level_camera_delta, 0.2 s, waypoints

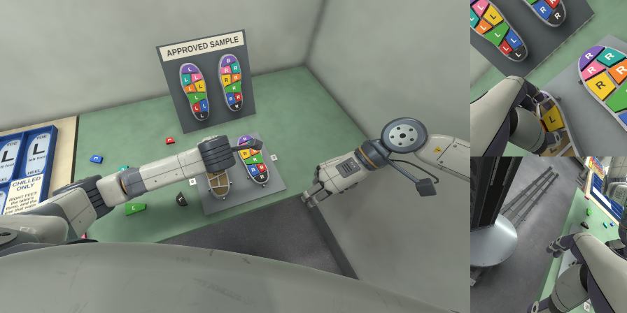R 239 519 209, -1 100 0, -94 -1 -33, 86, tips 15 -4 124, 24 98 126, 6 98 126, -10 40 66, -22 39 60. L -54 580 357, 0 100 0, 27 0 -96, 22, tips 15 -21 125, 15 -73 125, 7 -44 63, -10 -42 56, -22 -41 51. Base. Head 10 57. Camera 625, 0 84 54, 100 0 0

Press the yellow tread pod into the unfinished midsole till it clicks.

R500500500500500500501t500500500i500500500m500501500r500500500l500500500 L500500500500500500501t500502500i500500500m500501505r500501503l501500502 B500500500
